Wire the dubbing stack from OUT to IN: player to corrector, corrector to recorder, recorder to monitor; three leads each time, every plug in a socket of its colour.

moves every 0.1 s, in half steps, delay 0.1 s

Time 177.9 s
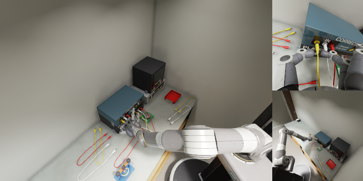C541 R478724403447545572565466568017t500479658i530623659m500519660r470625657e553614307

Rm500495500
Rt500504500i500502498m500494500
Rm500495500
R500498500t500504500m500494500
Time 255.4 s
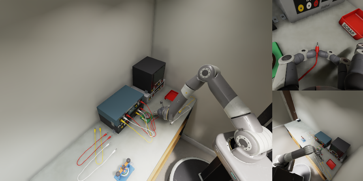C541 R557754458494571571598489519005t500484657i530620661m500512660r470625657e607618415

Rt500522485i500492506m500467474r500493506
Ri500492506r500493506
Ri500492505r500493506
R499504501i500492505
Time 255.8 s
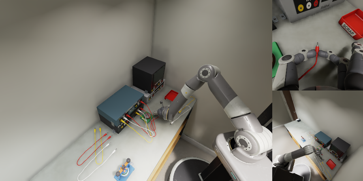C541 R557754457494571571598489519004t500484658i530610668m500511660r470624658e607618415

Ri500492505r500493506
R499502501i500492505
R499496501
R498474504501498504500
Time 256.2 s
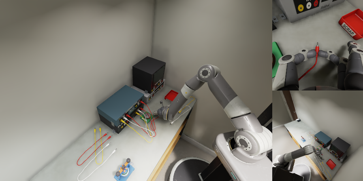C541 R557754458495571571598489519004t500484658i530602674m500512660r470623659e606618415

R501452510504492504500r500492506
R505450533514474504500t500521486m500468476r500492506e548472503
R505460554523458501500t500518488i500497501m500472480r500492506e563492516
R503468567520452493500t500515490m500476484r500492505
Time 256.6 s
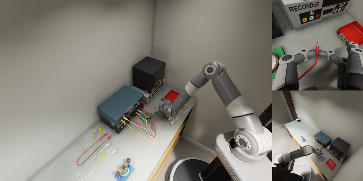C541 R557745463484565574594488531004t500484658i530599675m500511660r470613666e611613414

R497468569514450482500t500517489m500473481r500492505
R503478578506454473500t500519487i500498500m500471478r500493504
R511494584500464470500t500521485m500468474r500493504
R500514581498476477500t500522484i500498501m500467473
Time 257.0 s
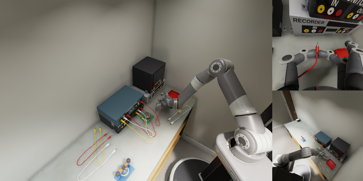C541 R557740479468563571576472559004t500484658i530595676m500511661r470604672e620608414

R486524569498486486500r500496502
R477524547498494491500i500499500r500497501
R476514527
R485506510r500497501
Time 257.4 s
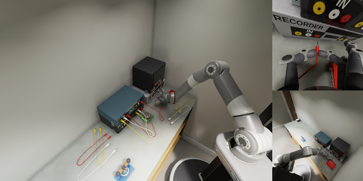C541 R554745492468568566566466567004t500484658i530594677m500511661r470598675e616612415

Rt500521485m500468475r500496501
Rt500518488i500497502m500472480r500494502
Rt500514490i500493503m500477484r500491503
R499500501501500501500t500511493m500482488
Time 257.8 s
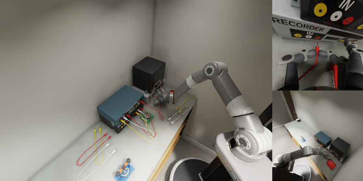C541 R553745493468568566567466566004t500484658i530591678m500511661r470591677e614613415

R497502505505498506500t500510493i500499500m500483489r500499501
R494504511508498509500i500503499r500503499
R491504511507498507500t500512493i500505498m500481488r500505499
R488500508t500510493m500483489
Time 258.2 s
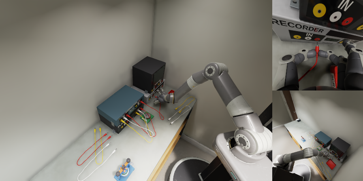C541 R551746495464563569567466566004t500484658i530591678m500511661r470591678e617617418

R491498505i500503499r500502499
R493500504r500501499e501506501
R496500504
R496500504
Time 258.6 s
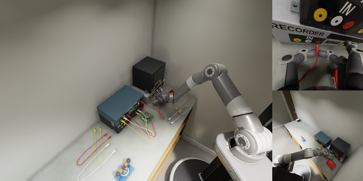C541 R550746496464563569567466566004t500484658i530594677m500511661r470593677e617618418

hold
hold
hold
R500498503503500503500
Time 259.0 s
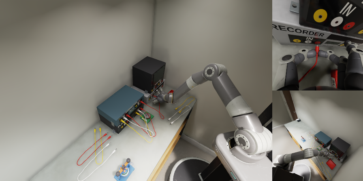C541 R549746496464563569567466566004t500484658i530594677m500511661r470594676e617618418

R501496504504500504500
R502496506505500503500
R502496506505502503500t500512493i500501500m500481488
R500498506t500514492m500478485
